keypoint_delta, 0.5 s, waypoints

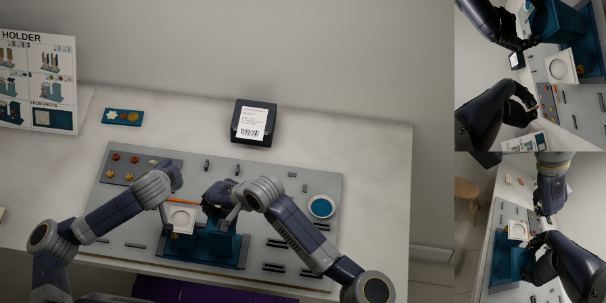R -40 1435 839, 0 100 0, -76 0 65, 42, tips 15 19 124, 24 76 126, 7 75 125, -10 40 66, -21 39 59. L -205 1411 916, -56 72 41, -78 -29 -56, 6, tips 15 -36 124, 23 -57 126, 7 -57 125, -9 -40 59, -21 -37 56. Base. Camera 1621, -1 81 58, 100 2 0

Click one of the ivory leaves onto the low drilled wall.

R502509500503500496497501502t500498501i499498499m500499500r500500500l500500500 L500532422499458553490462538t501490496i499503499m500505498r500500500l501500500 B500500500
